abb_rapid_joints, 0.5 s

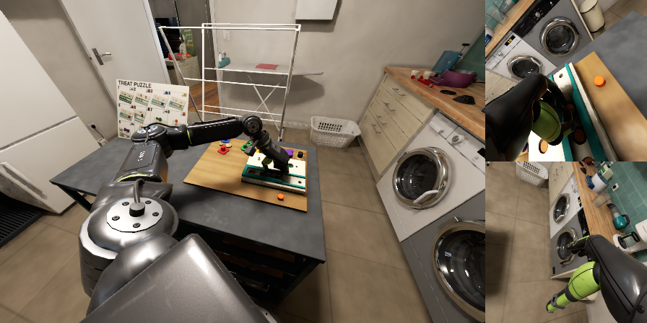R joints 9 129 19 115 -62 64 -145, 385 -305 345, 0 0 -100, 100 0 0, 96, tips 15 -12 123, 21 106 124, 4 106 125, -13 107 122, -28 104 102. L joints 63 68 -64 101 98 -60 -31, 472 276 51, 1 0 -100, -53 85 0, 1, tips 18 -34 106, 18 -55 109, 7 -45 63, -10 -42 56, -22 -42 51. Torso joints 351. Base. Head 45 42. Camera 80 60 507, 53 53 -67, 71 -71 0
T_ROB_R: MoveAbsJ [9.2,129.4,19.4,115.0,-62.3,64.5,-144.9], vmax, fine, tool0;
T_ROB_R: g_MoveTo 96.0;
T_ROB_R: Set_thumb [14.9,-12.0,123.1];
T_ROB_R: Set_index [21.1,105.6,124.2];
T_ROB_R: Set_middle [3.9,106.3,125.3];
T_ROB_R: Set_ring [-12.6,106.7,121.6];
T_ROB_R: Set_little [-28.2,104.4,102.2];
T_ROB_L: MoveAbsJ [63.4,67.6,-64.2,101.1,98.5,-59.9,-31.4], vmax, fine, tool0;
T_ROB_L: g_MoveTo 1.2;
T_ROB_L: Set_thumb [18.1,-33.9,106.1];
T_ROB_L: Set_index [18.5,-55.5,108.7];
T_ROB_L: Set_middle [6.6,-44.8,62.8];
T_ROB_L: Set_ring [-10.0,-41.8,56.5];
T_ROB_L: Set_little [-21.7,-41.6,50.9];
Set_torso [351.4];
Set_base [0.0,0.0,0.0];
Set_head [45.0,42.0];

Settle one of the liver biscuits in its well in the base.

T_ROB_L: MoveAbsJ [65.0,60.9,-64.9,99.0,93.9,-60.6,-26.5], vmax, fine, tool0;
T_ROB_L: g_MoveTo 0.0;
T_ROB_L: Set_thumb [17.5,-36.4,104.3];
T_ROB_L: Set_index [19.7,-48.4,104.9];
T_ROB_L: Set_middle [6.6,-44.4,63.0];
T_ROB_L: Set_ring [-9.9,-42.7,56.1];
T_ROB_L: Set_little [-21.3,-41.6,50.8];
Set_head [44.9,42.0];
